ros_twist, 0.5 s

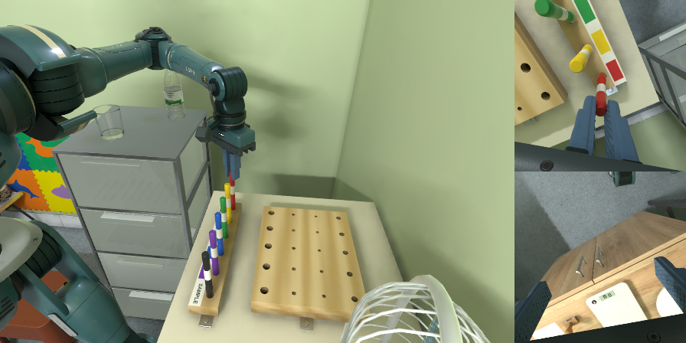R 305 -296 311, 0 0 -100, 0 100 0, 110. L 298 413 103, 1 0 -100, -92 40 -1, 11. Base. Camera 568 -106 483, -31 78 -54, 93 38 2

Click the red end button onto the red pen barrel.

right_twist: {linear: {x: 0.000, y: 0.000, z: 0.000}, angular: {x: 0.00, y: 0.00, z: 0.00}}
right_gripper: {position: 0.110}
left_twist: {linear: {x: 0.000, y: 0.000, z: 0.031}, angular: {x: 0.00, y: 0.00, z: 0.00}}
left_gripper: {position: 0.000}
cmd_vel: {linear: {x: 0.000, y: 0.000}, angular: {z: 0.000}}
